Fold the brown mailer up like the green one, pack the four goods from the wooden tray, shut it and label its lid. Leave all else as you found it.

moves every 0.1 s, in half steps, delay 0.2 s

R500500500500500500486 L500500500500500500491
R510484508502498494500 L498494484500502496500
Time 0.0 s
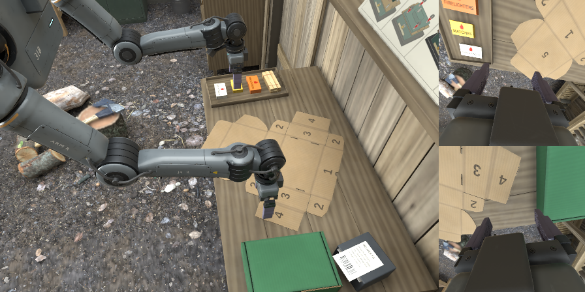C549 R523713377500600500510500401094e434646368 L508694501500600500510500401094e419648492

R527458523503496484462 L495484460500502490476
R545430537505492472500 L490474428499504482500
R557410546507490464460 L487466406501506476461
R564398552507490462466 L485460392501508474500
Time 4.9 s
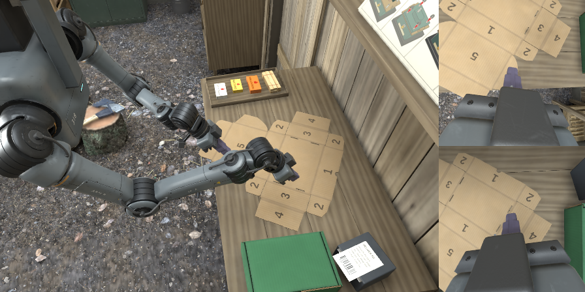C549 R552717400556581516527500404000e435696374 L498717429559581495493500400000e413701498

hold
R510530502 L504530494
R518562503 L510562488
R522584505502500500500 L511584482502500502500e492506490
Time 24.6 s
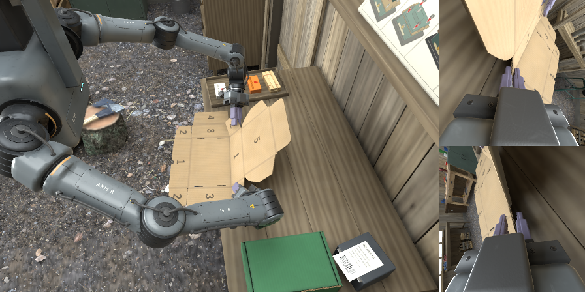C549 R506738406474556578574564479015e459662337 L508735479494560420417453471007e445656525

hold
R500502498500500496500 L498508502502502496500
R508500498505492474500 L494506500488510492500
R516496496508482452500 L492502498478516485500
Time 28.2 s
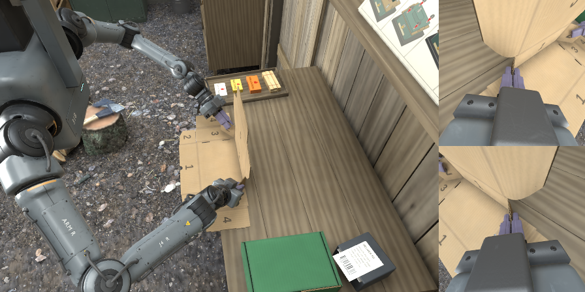C549 R507736406548566558575504434007e430671306 L502733476564557449440497420006e399672555

R489506516492560508500 L492508486506438506500
R488506514492556508500e514542556 L494508486506438506500e514558440
L496510484504438506500e546542435
R496506500498496506500 L498510484504436508500e590516431
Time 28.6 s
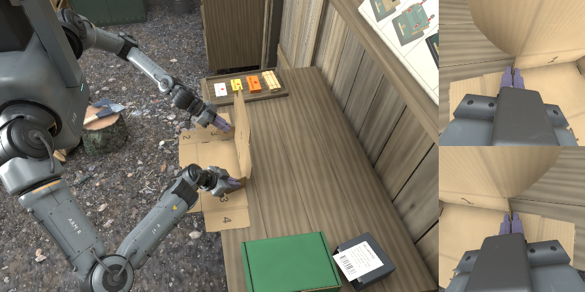C549 R505736409567570525532502405007e429681315 L500733473578562489487499401006e397685545

R500506496500480504500 L497512482504434510500e630490424
R500506494500480504500 L499512484502432510500e645466415
R500506494500480502500 L502512486502432508500
R500506496500480502500 L504510488504432506500
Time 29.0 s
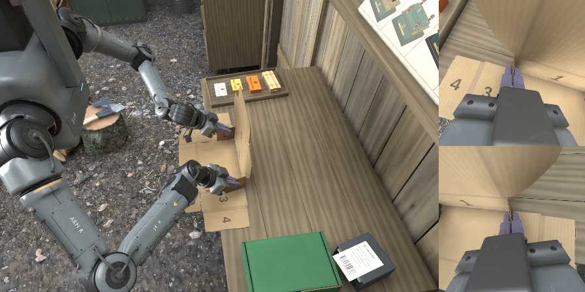C549 R505736409565571529538502408007e429680315 L500734469572566523529501404006e414686534

R500506494500480502500 L506510490502434506500
R502504496500480504500 L508508492500434506500
R500504496500488504500 L504508496500454504500
R498504500500498502500 L500508500500484502500
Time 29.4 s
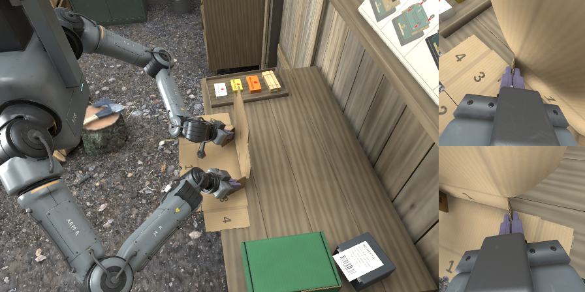C549 R505736408559570539552503415007e428677311 L502734466549568555571504430006e436680513

R494506506496524502500 L492508508498522500500
R492506514494552504500 L486508512496552500500
R491506522494568506500 L485508518496566502500
R491506522492568508500 L487508516496568502500
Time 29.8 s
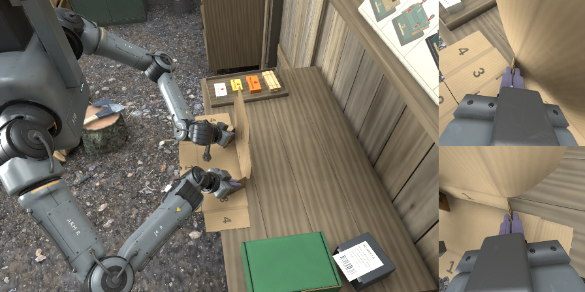C549 R505736408562571533545502411007e429678312 L502734466548569554572504431006e437680508

R493506520494564508500 L490508514496564500500
R495506518496558508500 L492506514496560498500e354562557
R497506516496554508500 L494506514496556498500e351554539
R498506516496552508500 L496506514496554498500e368544516
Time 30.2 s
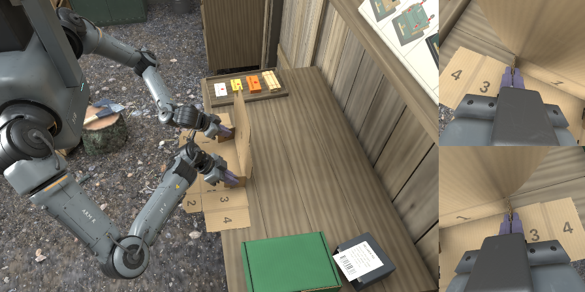C549 R504736412567574498496500400007e433687327 L500734469567571524532502405006e418688526

R500506516498550508500 L498506514496552498500e398530503
R502506516498552508500 L500506516496552500500e434512506
R505506518500558508500 L500506516496558500500e473492521
R505506518500554508500 L500506516496554500500e499480530
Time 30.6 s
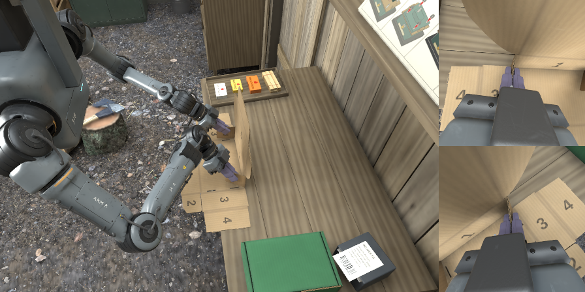C549 R505736415559576471458497409007e439691345 L500734472571570494492499400006e391698531

R502506512500530506500 L498506510498532502500e505486522
L496506502
R494504498502502502500
hold
